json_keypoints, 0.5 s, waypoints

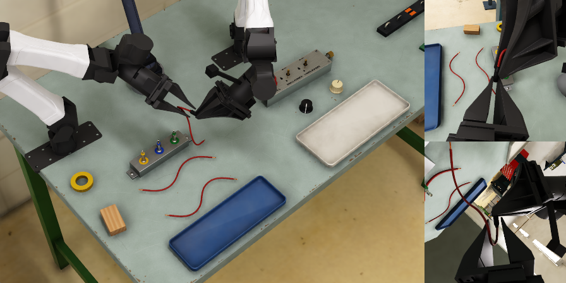R 267 -40 1015, 87 37 -32, -13 80 58, 21. L 283 -21 1004, -15 -76 -64, -95 29 -12, 9. Camera 1211 -667 2318, -50 37 -78, 59 80 0
{"right": {"points": [162.1, -84.2, 1053.3, 269.5, -56.7, 1003.0, 264.3, -23.4, 1027.0]}, "left": {"points": [300.5, 70.0, 1080.5, 269.2, -16.8, 1002.5, 296.5, -25.0, 1005.9]}}

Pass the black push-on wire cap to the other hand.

{"right": {"points": [168.6, -80.3, 1052.5, 275.8, -51.2, 1003.2, 270.8, -20.3, 1025.6]}, "left": {"points": [300.4, 69.9, 1080.5, 273.1, -18.1, 1002.9, 292.1, -23.8, 1005.3]}}
